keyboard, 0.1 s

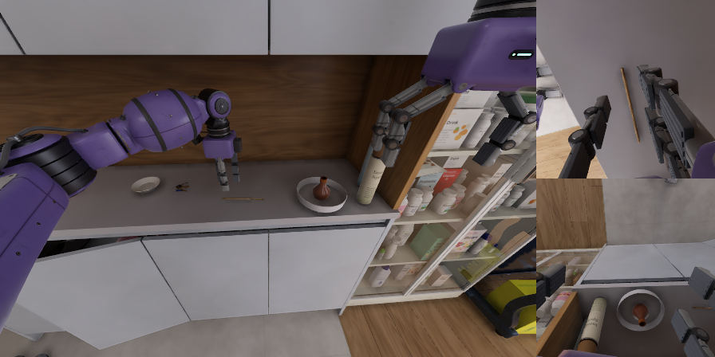R 251 135 251, 0 100 0, -98 0 18, 128. L -140 353 504, 0 100 0, 2 0 100, 40. Camera 435, 0 56 83, 100 0 0

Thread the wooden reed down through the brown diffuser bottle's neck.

L> f12 x6
